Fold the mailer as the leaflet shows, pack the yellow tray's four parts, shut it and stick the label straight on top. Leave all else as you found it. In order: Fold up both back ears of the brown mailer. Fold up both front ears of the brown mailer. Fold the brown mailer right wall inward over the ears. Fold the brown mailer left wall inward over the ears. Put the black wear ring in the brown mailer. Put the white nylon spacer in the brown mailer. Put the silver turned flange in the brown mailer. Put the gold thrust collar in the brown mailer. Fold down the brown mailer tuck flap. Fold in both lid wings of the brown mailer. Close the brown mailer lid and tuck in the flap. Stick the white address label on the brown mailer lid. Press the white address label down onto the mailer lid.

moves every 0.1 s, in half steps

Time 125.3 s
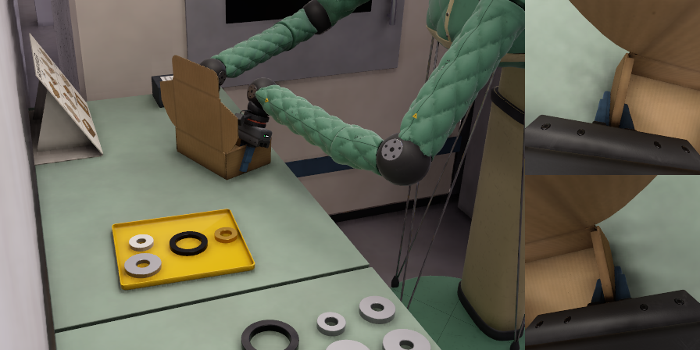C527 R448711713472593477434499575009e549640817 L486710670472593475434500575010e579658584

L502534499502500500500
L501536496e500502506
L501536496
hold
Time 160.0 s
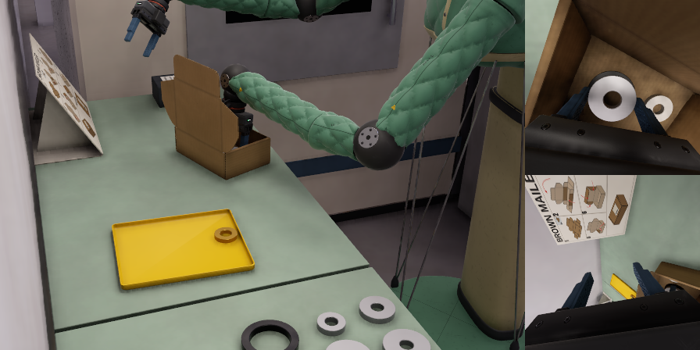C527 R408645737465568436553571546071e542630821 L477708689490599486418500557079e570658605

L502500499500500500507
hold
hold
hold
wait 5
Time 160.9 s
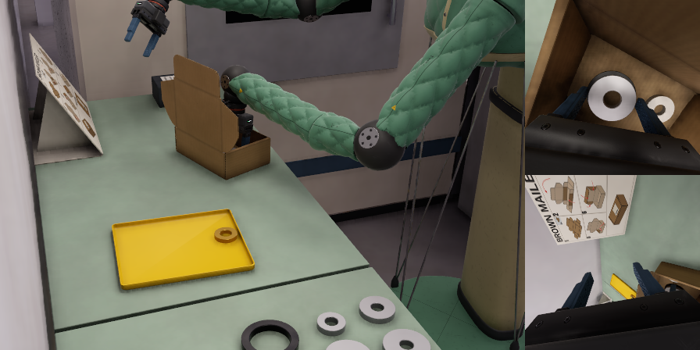C527 R408645737465568436553571546071e542630821 L477709689490599486418500557086e570659605

L502452499
L503406497
L506390493e471472493
L516404487500502500500e474476487
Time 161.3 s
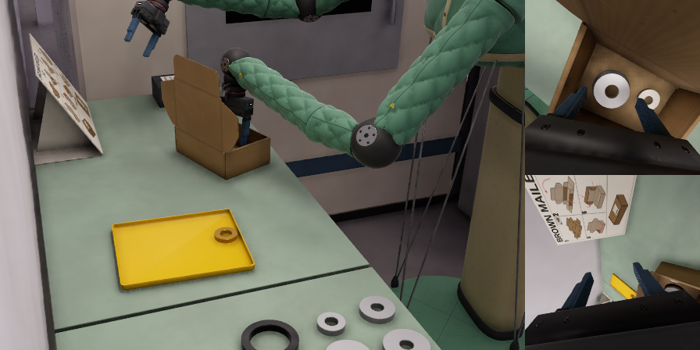C527 R408645737465568436553571546071e542630821 L478694689490599486418500558086e567656603

L530430471500504500500e495488472
L547452452500504500497e516498455
L562478435498506500500e534504439
L573492426498508500496e546506427
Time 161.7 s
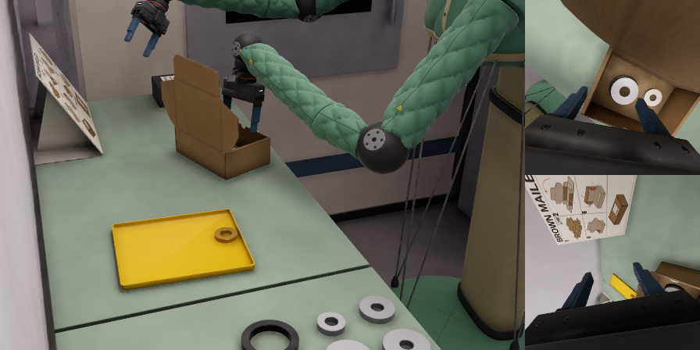C527 R408645737465568436553571546071e542630821 L487683680489598486420499560083e572655591

L578500423500508498500e553506423
L576500420500508498500e557502422
L569498417500508500500e557496422
L562498411500508500497e558488418
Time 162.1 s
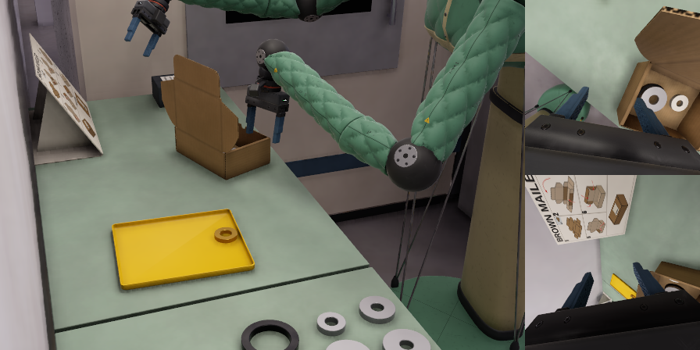C527 R408644737465568436553571546071e542630821 L502683663488598487424499565082e585656573

L549500407500508498500e554480419
L534500401499508498500e548474419
L513500400498508500500e540468426
L490498404500508500497e526466439
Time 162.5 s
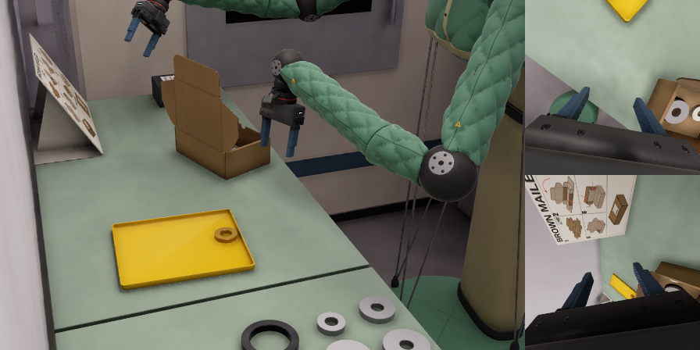C527 R408645737465568436553571546071e542630821 L510683643488598488429500570079e597650555

L464496406500508500500e511462449
L449498410500508500500e497464462
L440502412500508500500e493468469
L440510410500508500494e492470473
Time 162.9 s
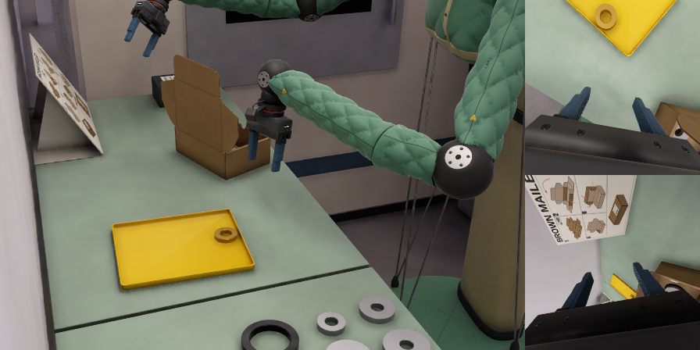C527 R408645737465568436553571546071e542630821 L499684623487599488433500574076e600642545

L446518414500508500500
L451528411500508502500
L453536409500508502500
L453538409500508502500
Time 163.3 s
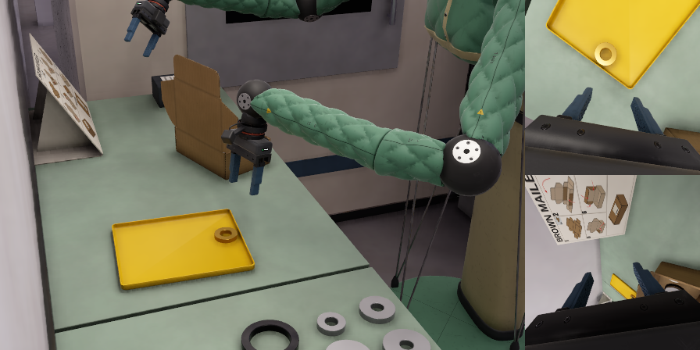C527 R408645737465568436553571546071e542630821 L488690604487598489438500578070e601637539

L454538416502508500500
L456536421500508500500
L476520450
L494504482
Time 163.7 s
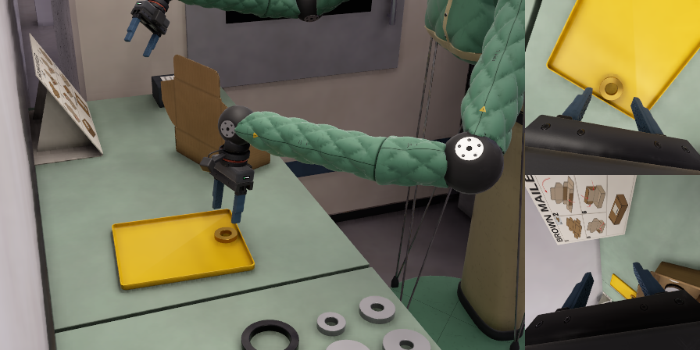C527 R408645737465568436553571546071e542630821 L479697588487599490442500581070e601635538

L502498499
hold
hold
hold
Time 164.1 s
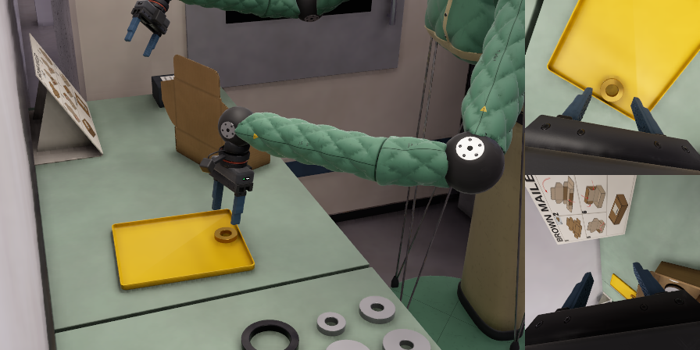C527 R408644737465568436553571546071e542630821 L479698588486599490442500581070e601635537

L502498500
L501498502
hold
hold
hold
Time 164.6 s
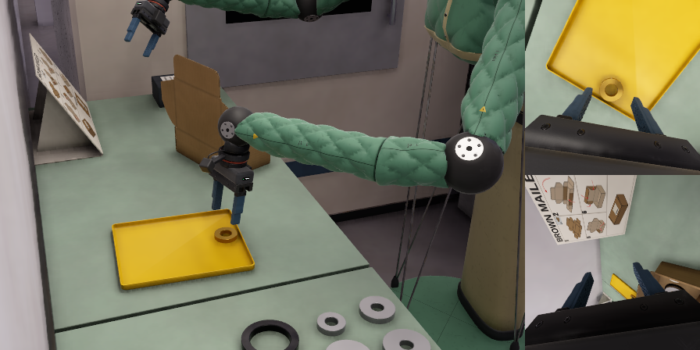C527 R408644737465568436553571546071e542630821 L479698589486599490442500581070e601636538

L500526500500510500500e489504510
L500556502500518500500e490510514
L500558502500514500500e491516518
L500540500e491516518
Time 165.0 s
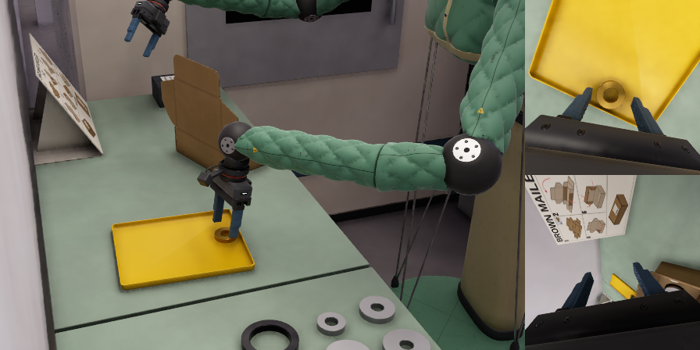C527 R408645737465568436553571546071e542630821 L479708589486599491449500586070e600637539

L502528500e492512516
L502518500
hold
hold
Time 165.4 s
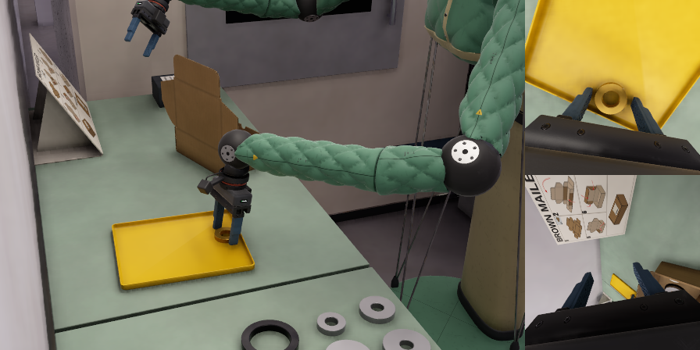C527 R408644737465568436553571546071e542630821 L479711589486599491449500586070e601638540

L502498500501500502474
hold
L502498499500500500500
hold
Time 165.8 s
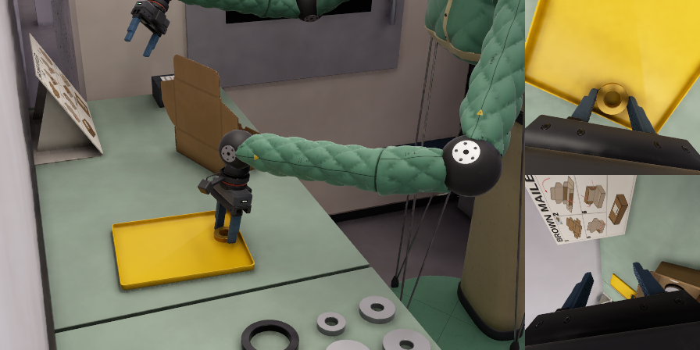C527 R408645737465568436553571546071e542630821 L479711589485598491449500586053e601638540

hold
hold
L505470503
L509442513500498500500
L519430530500496500500
